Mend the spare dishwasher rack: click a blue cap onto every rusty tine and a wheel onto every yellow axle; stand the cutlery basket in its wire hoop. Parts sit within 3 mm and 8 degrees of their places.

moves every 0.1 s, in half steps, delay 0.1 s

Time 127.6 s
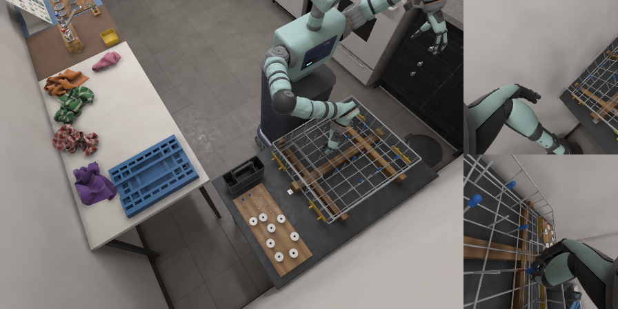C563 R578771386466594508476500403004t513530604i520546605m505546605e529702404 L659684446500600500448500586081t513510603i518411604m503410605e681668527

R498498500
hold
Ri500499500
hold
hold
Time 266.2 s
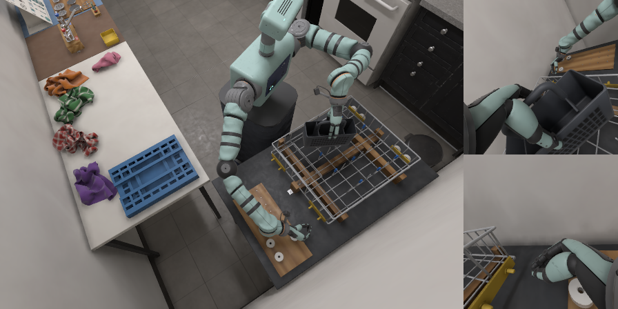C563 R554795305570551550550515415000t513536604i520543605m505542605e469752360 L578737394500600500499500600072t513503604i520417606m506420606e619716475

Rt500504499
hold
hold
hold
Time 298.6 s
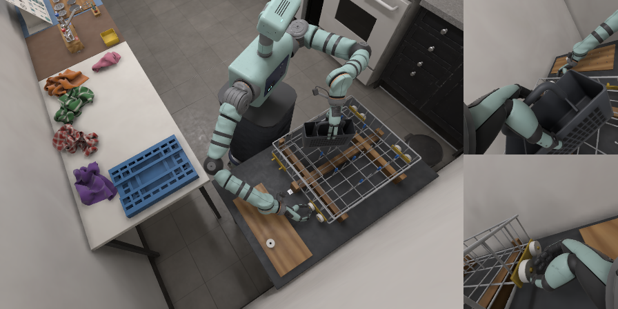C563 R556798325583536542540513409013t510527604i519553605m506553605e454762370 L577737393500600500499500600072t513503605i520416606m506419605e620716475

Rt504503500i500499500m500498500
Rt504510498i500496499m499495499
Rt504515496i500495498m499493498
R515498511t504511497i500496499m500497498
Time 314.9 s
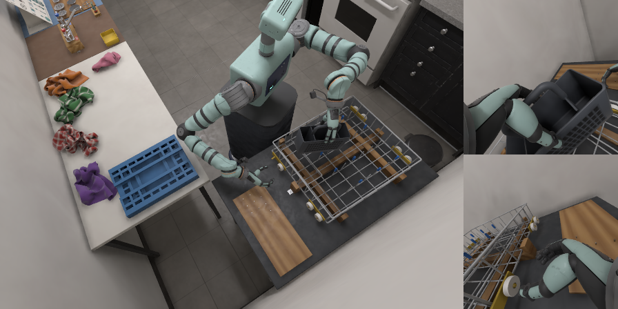C563 R514788364579540547539527412055t515503605i520571606m506571605e417763416 L570735387484599495486503599071t513502605i519417606m506419606e616716470

R456410452486494503500t498487499i500515499m500516500 L471486475495486517500
R456410454488494502500i500510498 L471486475495486517500
R456412454488496502500 L466484474493486516500
R458410453486496503500 L464486474493486516500
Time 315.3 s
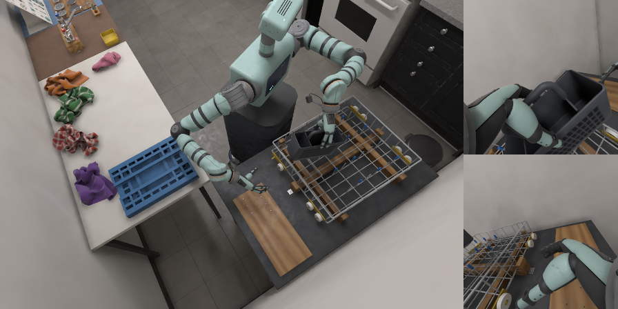C563 R503767351575547546543518412081t513490603i520588605m506589606e413750409 L562732379471595488473504596071t513501605i519417606m506419606e610716464

R465404456486494503500 L466488474493488518500
R474400462488494502500 L468486474493488518500
R482396469488494502500 L468486474495486517500
R489392478486494503500 L468486474495486517500
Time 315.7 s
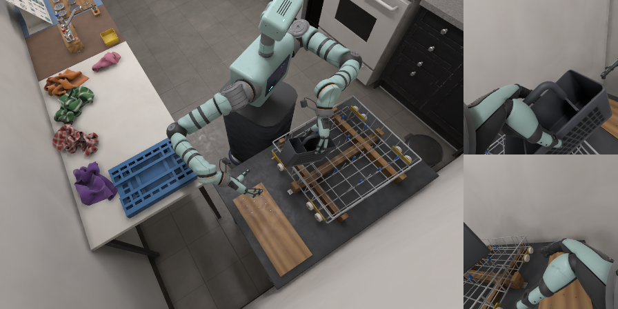C563 R497749343572552545546512412081t513489603i520588605m506589606e413743403 L555730373462591482465504593071t513501605i519417606m506419606e606716461

R496390482486494503500e514464458 L467486476493486516500
R506390487488496502500e521470453 L467486476493486516500
R513392491488496502500e522462457 L469488478493486518500
R529400502488496502500 L476488482493486518500
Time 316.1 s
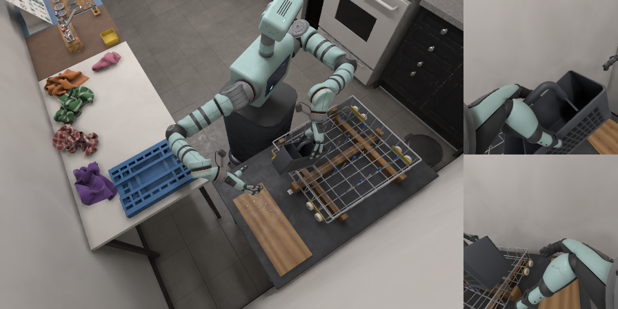C563 R497726338569558543550505413081t513489603i520588605m506589606e416734395 L548728366453584474455502589071t513501605i519417606m506419606e600716457

R548418515492496502500 L484494489495488515500
R563448530 L491494498496492509500
R571476539498500498500
R564492536498500498500
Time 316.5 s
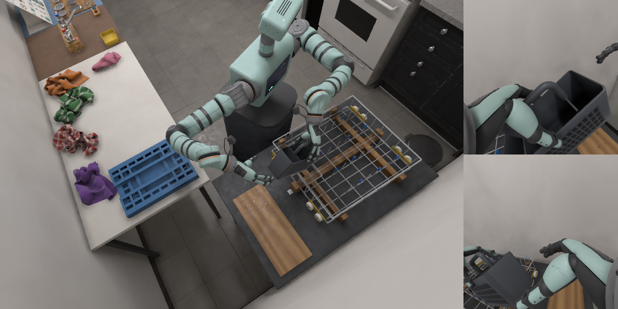C563 R510712343567562541552501414081t513489603i520588605m506589606e421723387 L545727363448579468448500585071t513501605i519417606m506419606e597717455

R549498531
R526500519
hold
L498496502500500502500
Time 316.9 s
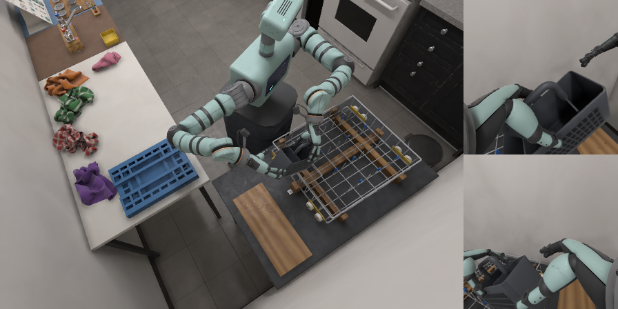C563 R517712346567562541552501414081t513489603i520588605m506589606e422722385 L545727363448579468448501585071t513501605i519417606m506419606e597716455

hold
hold
R508508509503500495500
R515522513505500493500
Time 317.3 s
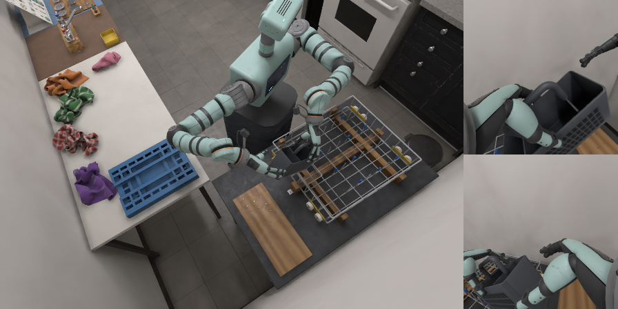C563 R517712346568561541552501414081t513489603i520588605m506589606e422722385 L544727363447579468448500585071t513501605i519417606m506419606e597717455

R519530515504500491500
R522530516504500491500
R524526518
R524520518t500507502i500497501m500498500
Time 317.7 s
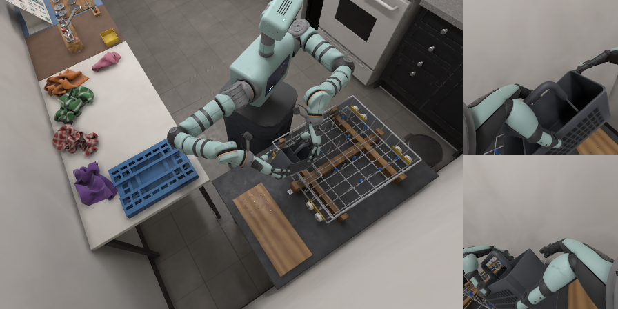C563 R522719349571555543552501414081t513489603i520588605m506589606e421726386 L544727363447579468448500585071t513501605i519417606m506419606e597717455

R522516518t500510502i500495501m500495500
R520512516t500509501i500495501
R513506514t500501500i500501500m500496500
Rm500496500
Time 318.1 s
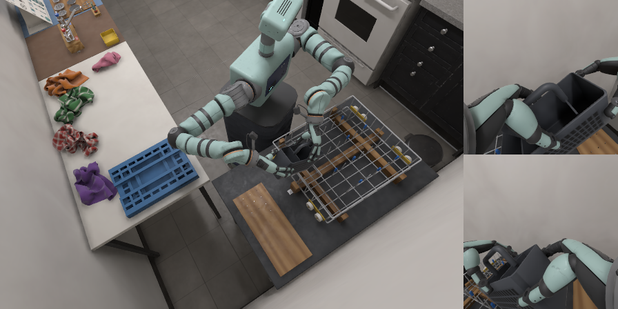C563 R526723352571555543552500414079t512494604i520586605m506585606e421726386 L545727363448579468448500585071t509501605i519417606m505418605e597717455

Rm500496500
Rm500496500 Lt507473500m500517499
Rt501502501m500496500
Rm500496500
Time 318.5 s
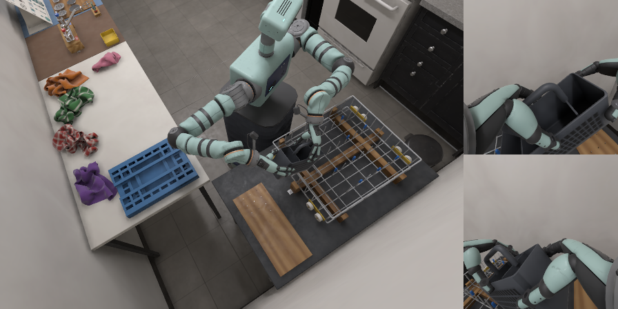C563 R526723352571555544552501414080t512492604i520588605m506580606e421726386 L545727363448579468448500585071t510501605i519417606m505418605e597717455

Rt501504501m500500499
Rt501519503i500493502m500495500
Rt502532502i499486503m500488499 Lt507473500
Rt502540499i499481503m499482498
Ri499481503
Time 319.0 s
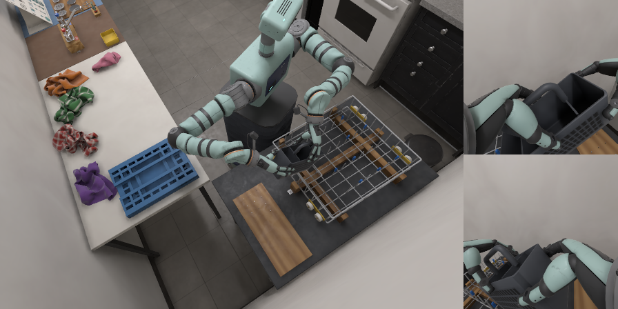C563 R526723352571555544552501414073t512497604i519586605m505578605e421726386 L545727363448579468448500585071t510501605i519417606m505419605e597717455

hold
Lt509473500
L497494505500500500500
hold
L496496503t507478501i499508502m500513500
Lt502492501i500503501m500505500
Lt499500500i500499500m500499500
Lt500501500
Lt501501500i500499499m500498500
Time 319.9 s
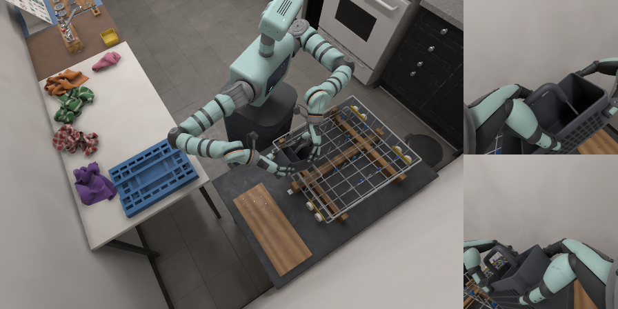C563 R526723352571555544552501414073t512496604i519585606m505578605e421726386 L545727363448579468448500586073t509503604i519416606m505418605e597717455

Lt501501500m500498500
Lt501505499i500498499m500494500
Lt502506499i501495499
Li501494498
